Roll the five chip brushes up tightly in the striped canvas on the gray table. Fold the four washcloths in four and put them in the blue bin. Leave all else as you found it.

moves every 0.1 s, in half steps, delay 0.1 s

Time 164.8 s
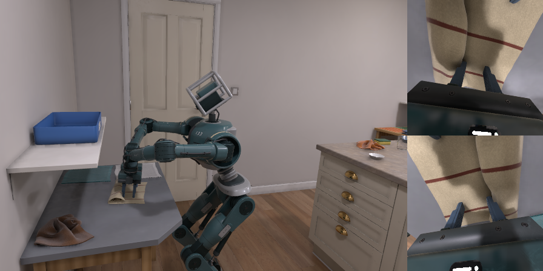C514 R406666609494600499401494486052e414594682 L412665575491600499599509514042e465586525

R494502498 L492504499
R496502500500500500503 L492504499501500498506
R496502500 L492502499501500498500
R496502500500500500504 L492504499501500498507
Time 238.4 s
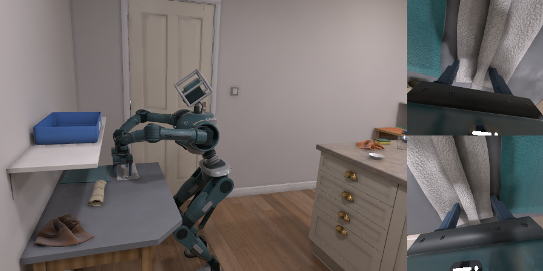C514 R372666679500600500406500467070e392591750 L387664641500600500594500533070e440585595

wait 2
R500502500 L498502499
R498500499 L498500499
R496500498 L496500498
R493500497 L493500497
R490502498e500496496 L491500496
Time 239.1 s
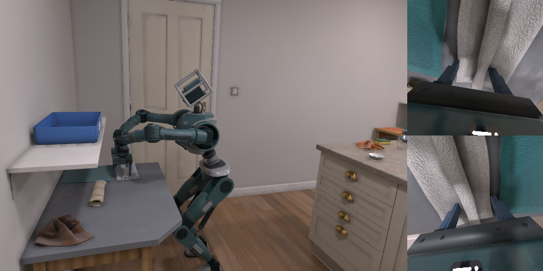C514 R372665679500600500406500467070e392591749 L386664641500600500594500533070e440585595

R490502498e499494491 L491502496
R491500496 L493502497
R491500496 L493500497
L493500497
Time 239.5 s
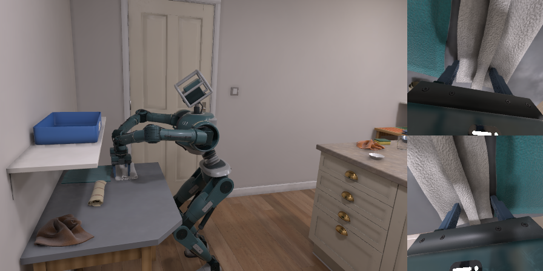C514 R370665679500600500406500467070e392590748 L385664640500600500594500533070e439586596

R496502498 L494500499
R496496498 L496496498
R494490498 L494490498
R494486498 L494486498
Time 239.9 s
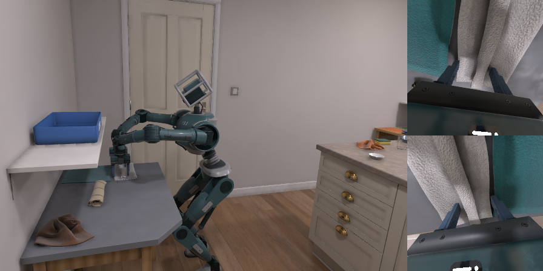C514 R369665678500600500406500467070e392590748 L384663640500600500594500533070e439586596

R493486497 L492486499
R493486497 L492488499
R493488497 L492488499
R494494498 L494492498
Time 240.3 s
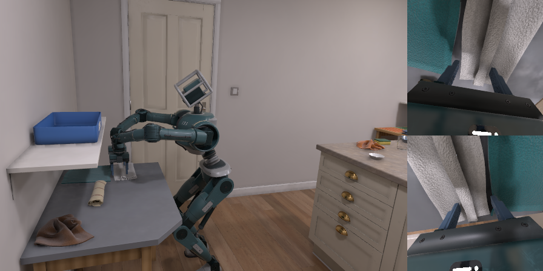C514 R368662678500600500406500467070e392589747 L382660639500600500594500533070e439585596

hold
hold
hold
R502502501500500500494 L504504502500500500494
R506504502 L506506502
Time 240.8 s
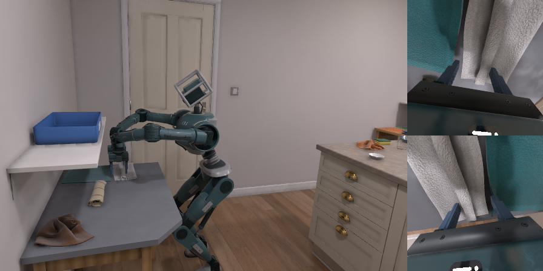C514 R367661677500600500406500467070e392589747 L381660639500600500594500533070e439585596

R507506503500500500494 L507506503500500500494
R507506503 L507506503
R507506503500500500494 L508506501500500500494e501496498
R507506503 L508506501e501496498
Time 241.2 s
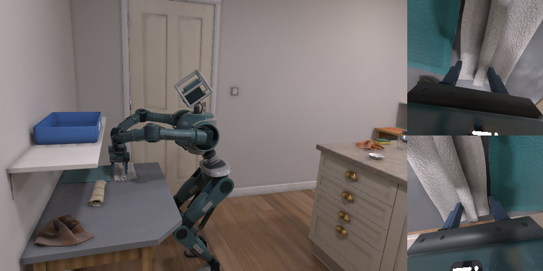C514 R368662678500600500406500467060e392589748 L383661640500600500594500533058e439585596

R504506502500500500497 L504504502e500498500
R500508500 L502506501e500502500
R498508499 L498506499e499500502
R500506500 L498508499e500504500
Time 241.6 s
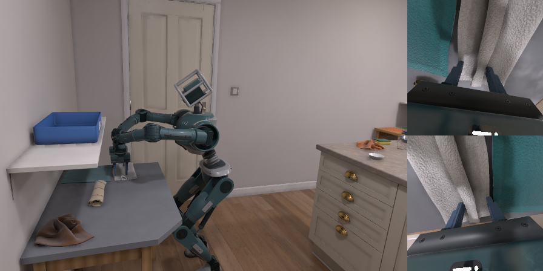C514 R369664678500600500406500467051e392590748 L384662640500600500594500533052e439584596

R500506500 L500508500500500500497
R498508499 L500508500
hold
hold
